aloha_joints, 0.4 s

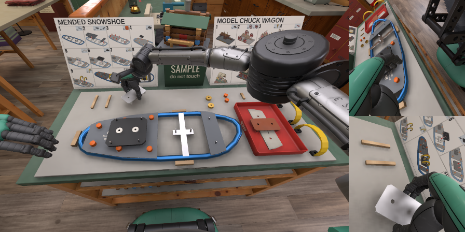R joints 99 2 -107 61 87 -40 18, 599 141 877, 1 -1 -100, 69 73 0, 51, tips 15 12 125, 24 78 125, 6 78 125, -10 41 61, -21 40 56. L joints -19 59 45 121 110 -105 -67, 297 361 958, 0 0 -100, -1 100 0, 96, tips 15 28 113, 21 -122 114, 4 -123 115, -13 -123 111, -29 -118 91. Torso joints 232. Base. Head -3 43. Camera 142 -5 1277, 63 -4 -78, -6 -100 1
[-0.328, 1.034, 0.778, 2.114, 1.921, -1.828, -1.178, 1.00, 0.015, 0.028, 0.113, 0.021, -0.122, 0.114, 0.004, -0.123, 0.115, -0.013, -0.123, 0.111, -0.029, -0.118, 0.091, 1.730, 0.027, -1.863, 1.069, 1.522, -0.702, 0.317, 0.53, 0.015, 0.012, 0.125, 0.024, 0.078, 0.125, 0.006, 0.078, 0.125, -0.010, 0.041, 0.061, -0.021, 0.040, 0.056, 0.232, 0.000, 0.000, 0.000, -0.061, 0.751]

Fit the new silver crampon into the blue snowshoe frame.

[-0.328, 1.034, 0.777, 2.115, 1.920, -1.827, -1.177, 1.00, 0.015, 0.028, 0.113, 0.021, -0.121, 0.113, 0.004, -0.123, 0.115, -0.013, -0.124, 0.111, -0.028, -0.119, 0.090, 1.913, 0.150, -1.977, 1.401, 1.316, -0.759, 0.890, 0.38, 0.015, 0.016, 0.124, 0.024, 0.076, 0.125, 0.006, 0.077, 0.125, -0.010, 0.041, 0.061, -0.021, 0.040, 0.056, 0.232, 0.000, 0.000, 0.000, -0.061, 0.751]
